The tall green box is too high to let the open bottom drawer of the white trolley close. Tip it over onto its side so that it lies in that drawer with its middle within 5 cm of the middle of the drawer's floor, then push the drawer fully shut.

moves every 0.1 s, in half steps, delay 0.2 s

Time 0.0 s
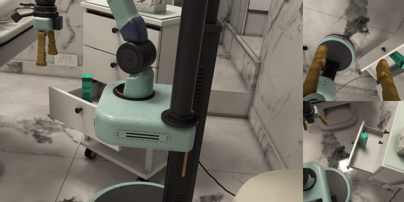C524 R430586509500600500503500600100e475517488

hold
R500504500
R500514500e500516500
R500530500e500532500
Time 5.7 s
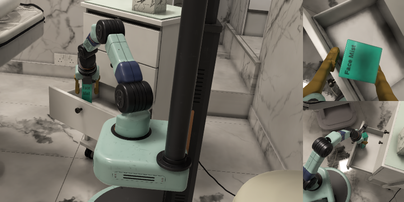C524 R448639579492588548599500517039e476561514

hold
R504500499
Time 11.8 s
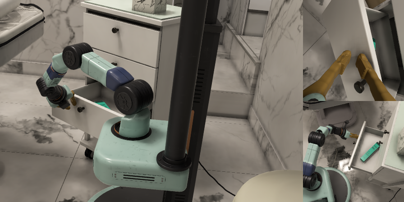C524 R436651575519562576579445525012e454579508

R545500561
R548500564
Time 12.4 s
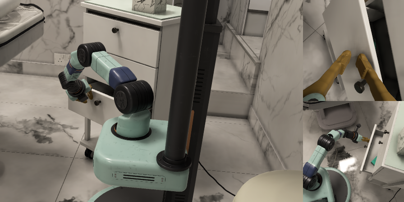C524 R451651595519562576579445526012e463581519

R538500553
R533500542
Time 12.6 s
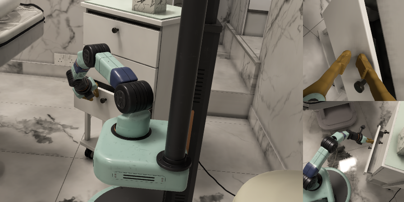C524 R455651600519562576579445525012e467583522

R522500529
R515498520
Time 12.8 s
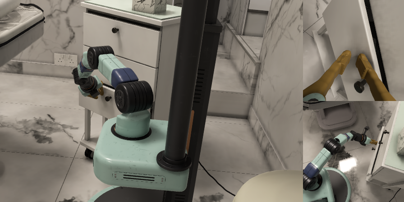C524 R458651604519562576579445525012e469586524

R509500514
R508500512
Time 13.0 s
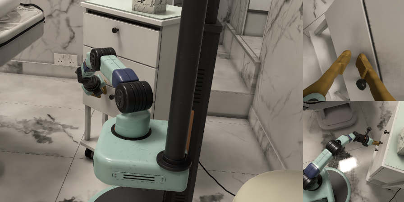C524 R460651607519562576579445525012e470587525

hold
hold
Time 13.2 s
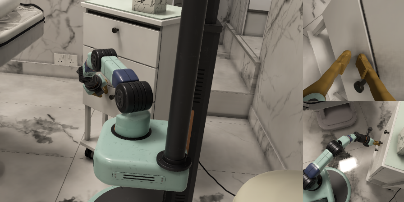C524 R461651607519562576579445525011e471587525

hold
R492498490
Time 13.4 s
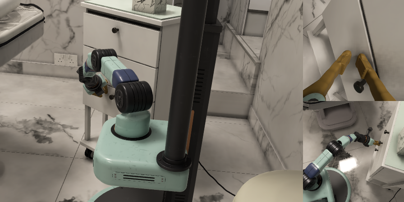C524 R461651607519562576579445525011e471587525

R481496475500500500540
R468488454500500500540
R463480438500500500540
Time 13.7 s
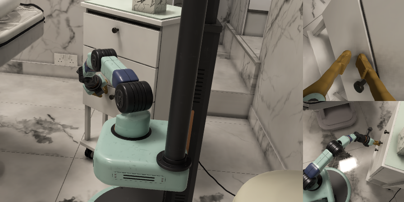C524 R460651606519562576579445525012e470585524

R466470435498500501540
R473466442498500501540
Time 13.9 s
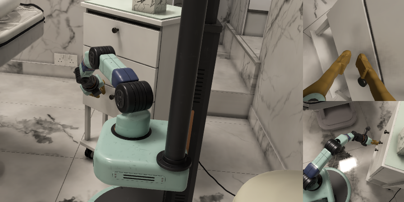C524 R456649601519562577579445525012e467581521

R481468456500500500540
R488476470500500500540
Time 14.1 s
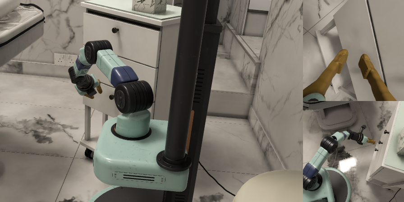C524 R453646594519562576580445525049e465575518

R495486485500502500531
R500496494
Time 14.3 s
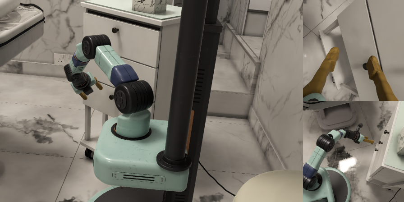C524 R451642589518562577579445525093e465572515

hold
hold
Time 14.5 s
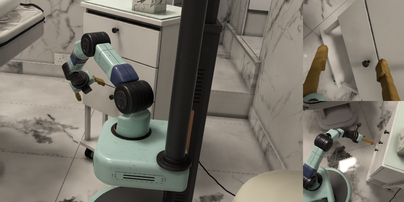C524 R451642589519562576580445525100e465572515

hold
hold
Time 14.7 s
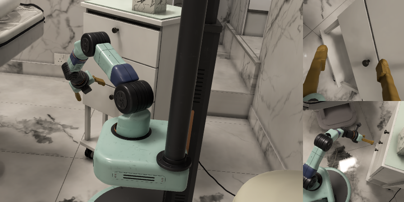C524 R451642589519562576580445525100e465572515

hold
hold
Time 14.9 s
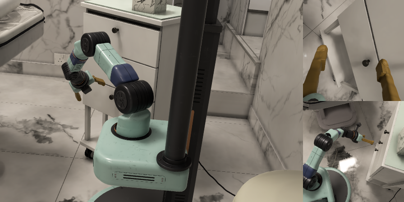C524 R451642589519562576580445525100e465572515

hold
R500500500
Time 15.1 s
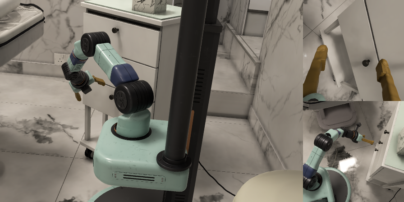C524 R451642589519562576580445525100e465572515

hold
hold
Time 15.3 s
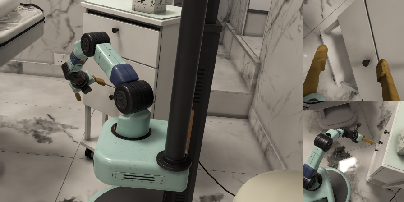C524 R451642589519562576580445525100e465572515

done
